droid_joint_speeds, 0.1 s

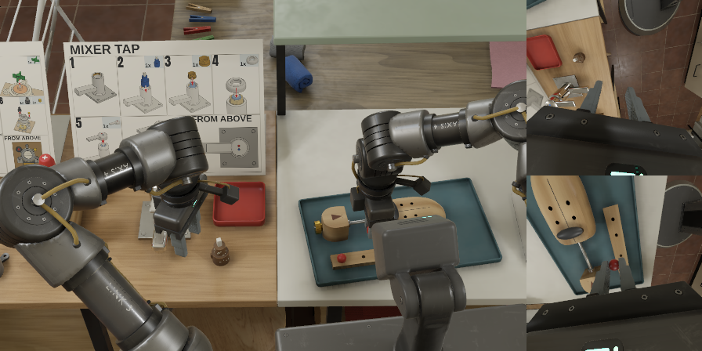R joints 116 3 -119 96 -60 23 90, 514 -51 92, 0 -1 -100, -100 -4 0, 17. L joints 146 40 -127 124 -70 36 -132, 417 300 242, -1 -1 -100, -88 47 0, 42. Torso joints 711. Base. Camera -462 226 1409, 65 -5 -76, -10 -99 -3

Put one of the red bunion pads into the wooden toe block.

[0.09, 0.17, -0.42, -0.36, 0.16, 0.25, -0.55, 1.00, 0.00, 0.01, 0.00, 0.00, 0.00, -0.01, 0.00, 0.62, 0.001, 0.000, 0.000, 0.00]
